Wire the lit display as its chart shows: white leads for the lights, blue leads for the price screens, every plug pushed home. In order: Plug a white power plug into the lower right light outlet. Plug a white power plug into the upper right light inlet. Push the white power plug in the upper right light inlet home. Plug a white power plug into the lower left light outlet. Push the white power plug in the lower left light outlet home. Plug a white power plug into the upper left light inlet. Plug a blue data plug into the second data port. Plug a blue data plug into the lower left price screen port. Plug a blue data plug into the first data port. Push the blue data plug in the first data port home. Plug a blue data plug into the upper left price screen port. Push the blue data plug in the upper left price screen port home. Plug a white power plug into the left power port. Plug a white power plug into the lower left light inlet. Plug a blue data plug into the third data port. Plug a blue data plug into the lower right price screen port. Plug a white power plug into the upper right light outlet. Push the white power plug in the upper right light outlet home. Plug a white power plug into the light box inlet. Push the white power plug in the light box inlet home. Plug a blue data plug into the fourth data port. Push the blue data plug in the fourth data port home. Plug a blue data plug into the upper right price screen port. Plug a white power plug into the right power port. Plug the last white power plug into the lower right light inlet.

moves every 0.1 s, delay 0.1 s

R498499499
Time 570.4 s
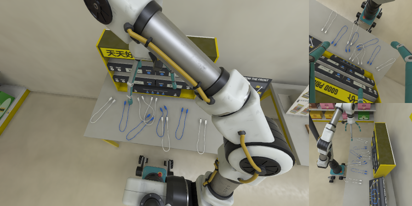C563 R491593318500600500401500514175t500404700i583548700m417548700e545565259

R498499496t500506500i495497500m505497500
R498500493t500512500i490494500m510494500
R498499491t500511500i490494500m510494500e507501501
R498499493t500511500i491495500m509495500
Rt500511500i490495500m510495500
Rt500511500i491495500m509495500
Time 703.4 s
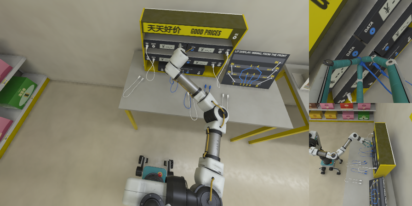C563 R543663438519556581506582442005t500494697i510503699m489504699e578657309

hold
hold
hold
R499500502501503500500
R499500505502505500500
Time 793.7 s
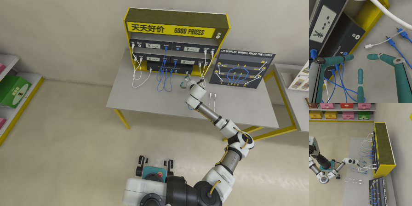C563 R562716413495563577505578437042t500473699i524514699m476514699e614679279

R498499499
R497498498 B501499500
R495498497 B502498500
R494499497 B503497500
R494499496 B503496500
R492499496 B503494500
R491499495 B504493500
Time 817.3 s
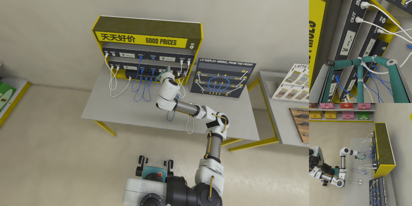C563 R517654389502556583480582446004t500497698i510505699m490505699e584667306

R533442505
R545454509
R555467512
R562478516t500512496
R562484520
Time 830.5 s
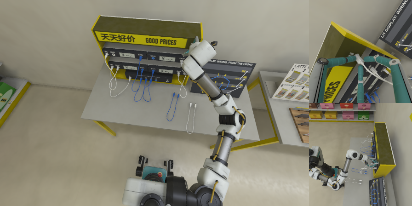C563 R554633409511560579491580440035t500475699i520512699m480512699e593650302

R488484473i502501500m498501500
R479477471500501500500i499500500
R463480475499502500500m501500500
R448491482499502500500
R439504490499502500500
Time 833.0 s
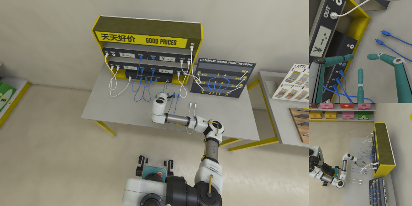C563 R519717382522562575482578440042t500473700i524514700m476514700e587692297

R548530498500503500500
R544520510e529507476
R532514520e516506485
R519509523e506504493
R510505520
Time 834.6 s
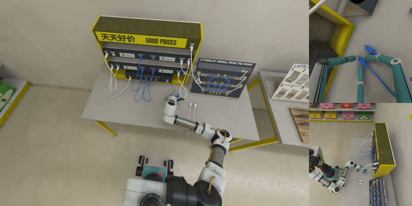C563 R538734390523563574481577439024t500482700i517510699m485509700e597696287

R499502499t500505500i496498500m505497500
R499502499t500505500i496498500m505497500
Rt500505500i496498500m505497500
R499502499t500505500i500501500m501499499
R499502500t500505500i500502500
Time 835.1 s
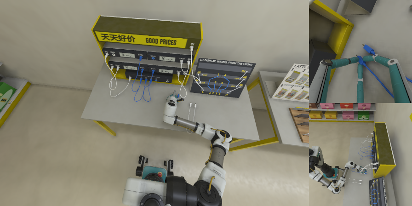C563 R538736390522563574482577440011t500490700i513505699m490505700e597697287

R499502500t500501500
Rt500503498i494499499m508497498
Rt500508497i489496497m513494496
Rt500510496i487495496m514493495
Ri487496496m513495496
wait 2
R499491499m513495495
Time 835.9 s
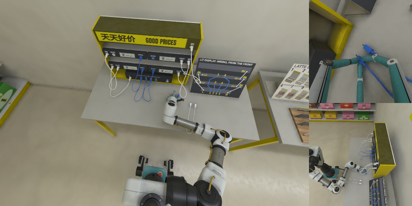C563 R538736390522563574482578440007t500492699i512504699m491503699e597697287

R499483499
R499482499
Rt500505499i486495495m513494495
hold
hold
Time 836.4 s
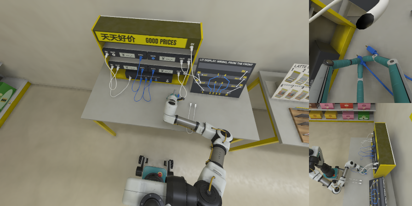C563 R538732390522563574482577439007t500494698i512505699m491504699e598695288

hold
R494494494501500500500t500510496i480492492m520491491
R487489489501499502500t500513494i476490490m523489489
R472486488503498504500m524489489
R459484493504496506500i475490490
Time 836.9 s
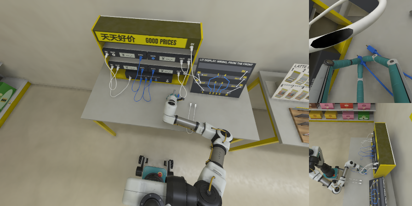C563 R536730388521563575481578440005t500495697i512505699m492504699e597695288

R449487501505495507500t500511496i475490489
R446490510505495508500m525489488
R448494519505495509500
R450497526505494509500
R456499534505494509500
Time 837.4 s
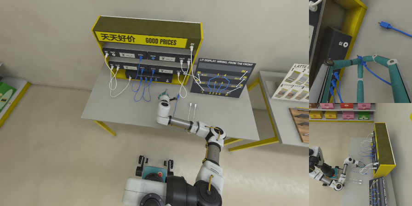C563 R514725391509559580476579444005t500496697i512505699m492504699e586698294

R462501540505494509500
R471502540505495507500
R479502536504496505500t500510497i474491489
R486501528
R491500520
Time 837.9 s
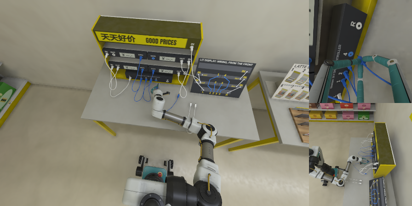C563 R500726407498555584472580447005t500496697i512505699m492504699e577698298

R494499511m526490488
hold
Rt500513494i477488490m523487489
hold
hold
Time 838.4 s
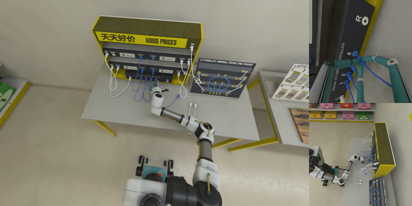C563 R499726412497554584472580447004t500496697i512505699m492504699e575698299

hold
R499499503501499501500
R499499506502498502500
R500499507
R500499507
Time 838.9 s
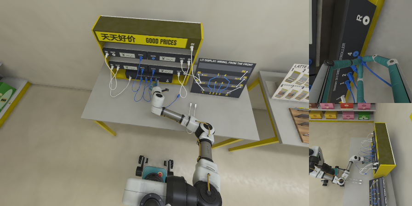C563 R499726413495553585471580448004t500496697i512505699m492504699e575698299

R500498506
R499498505
R500499504
R500499503
hold
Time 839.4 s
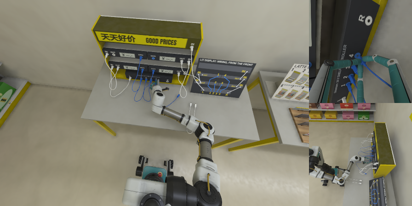C563 R499726416494553585471580448004t500496697i512505699m492504699e575698299

hold
hold
R500499502501500501500
R500499504501500502500
R501499505501500505500
R502499505501500507500
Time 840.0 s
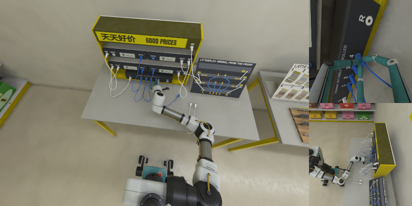C563 R499726417493552585470580448004t500497696i512505699m492505699e575698299

R503499504501500508500
R503499503502500508500
R502499502502501508500
R502500502501501507500
R500499501
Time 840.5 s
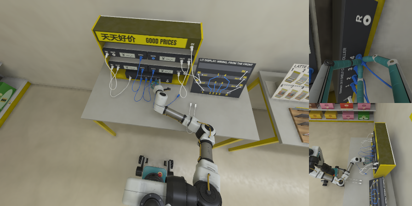C563 R499726417488550586461577450004t500497696i512506699m492504699e577701297

R500499500
R499499499
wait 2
Rt500508497i483491493m518491492
Rt500503499i494497498m506497498
Rt500499500i501500500m499500500
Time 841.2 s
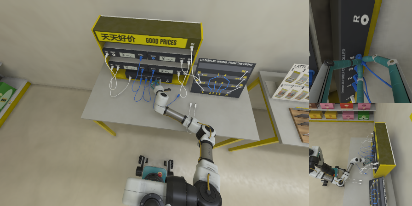C563 R499726417487550586458576450006t500496697i513506699m491505700e577701296

Rt500499500i501500500m499500500
Rt500498500i501501500m499501500
Rt500498500i501501500m499501500
Rt500493501i504503500m494504500
Rt500489502i505504500m493504500
Rt500490502i503503500m495503500
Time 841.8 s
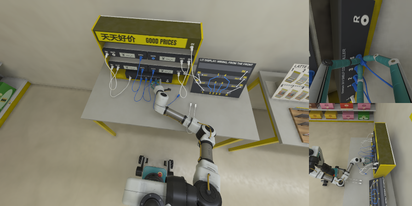C563 R499726417487549586458576450017t500490697i517508699m486508700e577701296

Rt500494501i500501500
Rt500497501
hold
R499499499i499500500
R498500496499499500500
R497502492497499499500
R497503490495499499500
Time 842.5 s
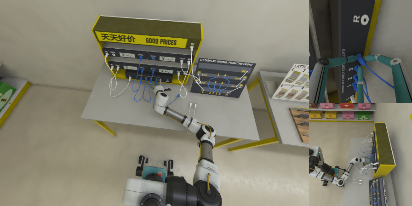C563 R499726417486550586459576449027t500481700i517510699m483509700e578701296

R497504490495500499500
R497502493
R498501495498500500500
hold
hold
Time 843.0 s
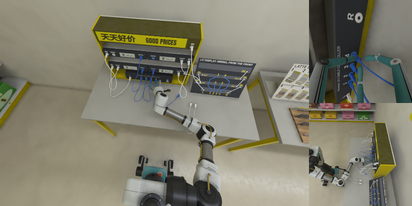C563 R498728413486554583459573445026t500481700i517510699m483509700e578701296

hold
hold
Ri496497501m506497500
hold
Ri495497501m506497500
Ri493496500m505497500
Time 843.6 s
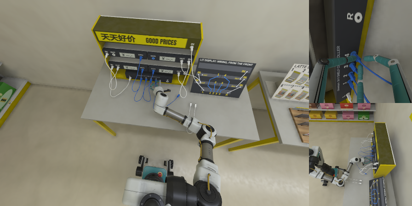C563 R498728413486555583459573445019t500481700i513507700m488506700e578700296

Ri494497499
hold
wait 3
R499497500
R499496501
Rt500499500
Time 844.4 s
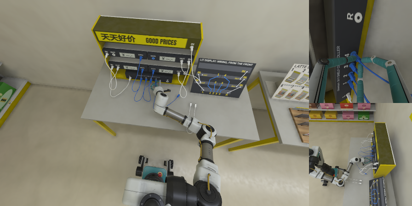C563 R498728413486555583459573445012t500481700i507505699m492504700e578700296

hold
Ri500499500
hold
Ri500498500
Ri499498500
Rt500505500i495498500m505497500
R499500500i499500500
Rt500505500m501500499
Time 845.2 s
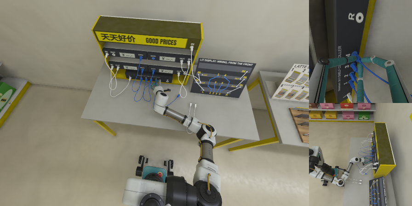C563 R498728414486555583459573445009t500484700i508504701m493504701e578700297

R500500500t500505500
Rt500503499i492496497m508495497
Rt500507497i485491494m515490494
Rt500510496i482489492m519488492
Rt500511496m517490493
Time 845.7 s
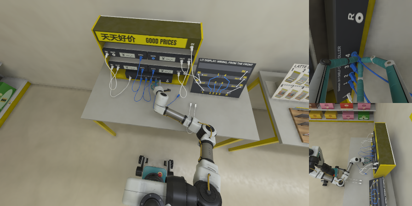C563 R499728414486555583459573445006t500486699i507503700m495503700e578700297

hold
Rt500511496m517490492
hold
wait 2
R499499502
R500499503
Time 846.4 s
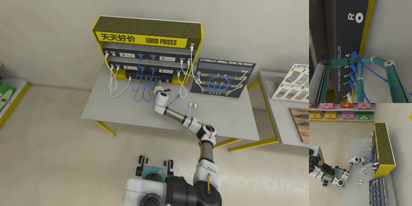C563 R499728414486555583459573445005t500487698i507504700m495503700e578700297

R501499505501500503500
R503499507501500507500t500512496i481489491m519488491
R504500509501500510500
R505499510502500512500
R505500509502500512500
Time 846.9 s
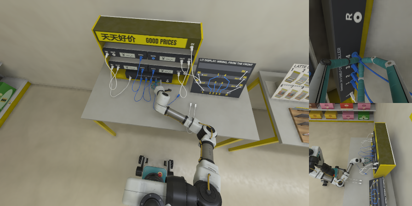C563 R499728416480552583453569445006t500489697i507507700m495506700e580702295

R505500509502501512500
R504501508502501512500
R504501505502501512500
R503501505502500511500
R502501505502500511500
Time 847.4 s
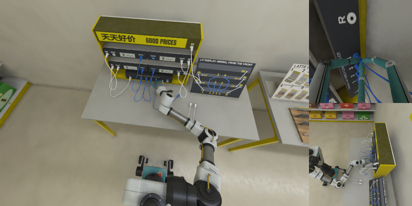C563 R499728417472546584441561447005t500490697i507506700m496506700e582707291

R502501505
R501501505501501504500
hold
hold
hold
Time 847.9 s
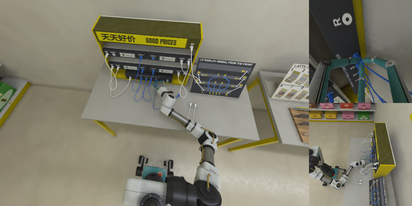C563 R499728417469543584437557447005t500490697i507506700m496506700e582709289

R501500504t500507498i484488493m515487493
R501500503t500497500i497496497m502495497
R500500502t500487502i511504499m486504499
R500500499t500484502i516508500m481508500
R498498491t500488502i518508501m481508501
R497495481i508504500m491504500
R499489468498503496500t500499500i502501500m498501500
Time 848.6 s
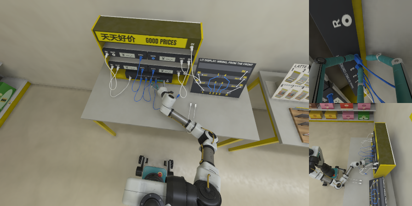C563 R499728415469543585437557448043t500473700i524514699m476514699e583710287

R502483458496506491500m501500500
R506480452494509486500
R510482453493511483500
R515489460492512482500i499500500
R518495468491512481500
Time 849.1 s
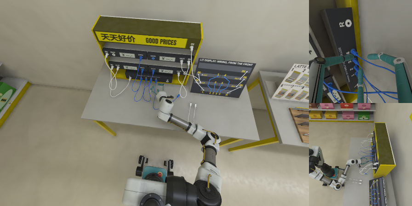C563 R503722398485552584441563450043t500472700i524514699m476514699e585707288

R520500473491512481500
R521502476491513481500
R523504478491513481500
R525504479491513481500
R531505482491512481500
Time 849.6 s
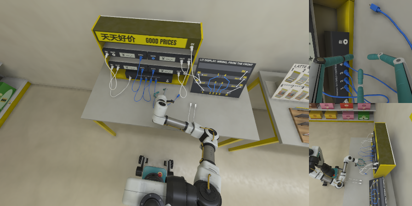C563 R514724387515562577450572451043t500472700i524514699m476514699e581703293

R540508485492512482500
R550510491492511483500
R556511498493510485500
R552509507495507490500
R542508513497505494500
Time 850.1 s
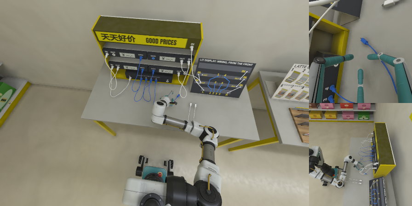C563 R535728382542563565461577450043t500472700i524514699m476514699e584701293

R530505515
R520503513
R511500508
hold
hold
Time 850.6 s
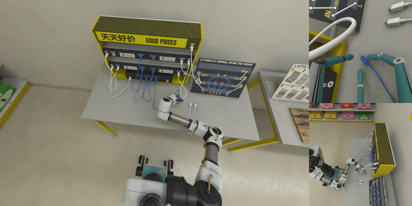C563 R547730387546563562462577450043t500472700i524514699m476514699e588699292

R499499500
hold
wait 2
R499504499500501499500t500503500i498498500m502499500
R499508499500502499500t500505500i496497500m504498500
R499511500t500505500m504498500
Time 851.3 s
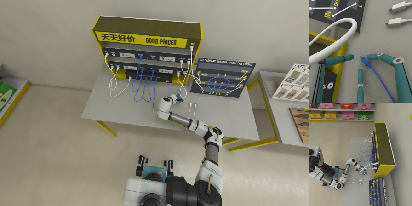C563 R547732387547563562462578450037t500475700i522512699m478513699e587700292

R499510500t500505500i496498500m504498500
R499508499t500505500i496498500m504498500
R499505499t500505500i496498500m504498500
R499503499t500505500i496498500m504498500
Rt500505500i496498500m504498500
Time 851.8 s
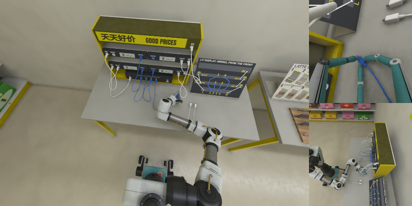C563 R547735387548563562462578450022t500484700i515509699m484509699e586701292

R500502499t500505500i497498501m504498501
R500502499t500505500i497498501m503499501
R499502500t500505500i496498500m504499500
R499502500t500505500i495499500m501501500
Rt500502499i496500499m504500499
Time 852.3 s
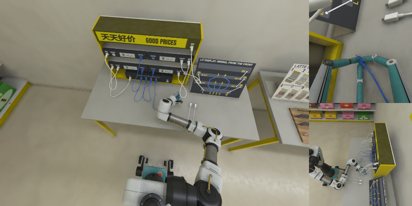C563 R547736387548563562462578450010t500491700i511505700m488505699e587701292

Rt500506497i491497497m509497497
Rt500510496i487494495m514494495
Ri487495495m513495495
hold
Rm512496496
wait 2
R499491499
R499483499
R499481499
R499487499t500506498i487494495m513494495
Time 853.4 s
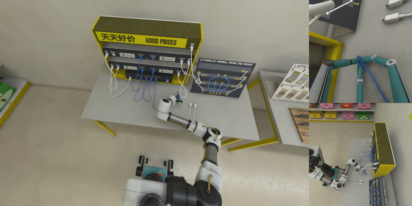C563 R547733387547563562462578450006t500494698i510504699m489505699e587700292

hold
hold
hold
R492495494t500507497i484493494m516493494
R483491488501498500500t500513495i477490490m522489490
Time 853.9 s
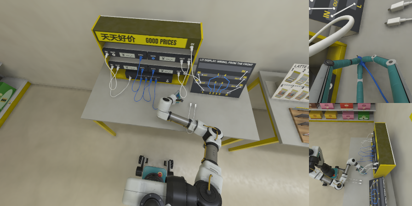C563 R546731387548563561462578450006t500494698i510504699m489505699e586700292

R469483481502495501500i476489489m523489489
R458476477502492501500m524489489
R450469480503488502500t500512495
R447465487504486503500i476489489
R448461494504484503500
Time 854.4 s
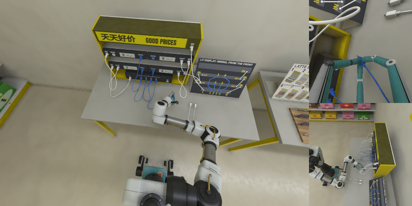C563 R529721380538562569466579448005t500495698i510504699m490504699e582699295

R451458499504484503500e491483514
R457453504504485503500
R464447509504486503500
R474442513503488503500
R481439517503489503500t500511496i475490489m524490490
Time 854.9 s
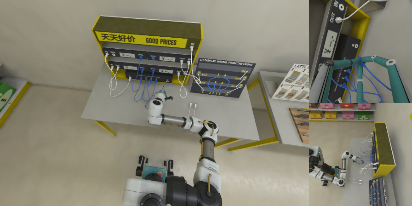C563 R511701383519559579474580447005t500495698i510504699m490504699e578690302

R485439519503490502500
R484439521503491502500
R481442524502492502500
R476445528502493502500m525491489
R471451533502494501500
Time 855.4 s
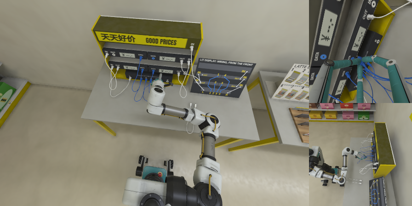C563 R503676393507557582478581446005t500495698i510505699m490505699e574676308

R469457537502495501500
R473467537502496501500
R480477535
R488486529
R493492522t500510496i474490488
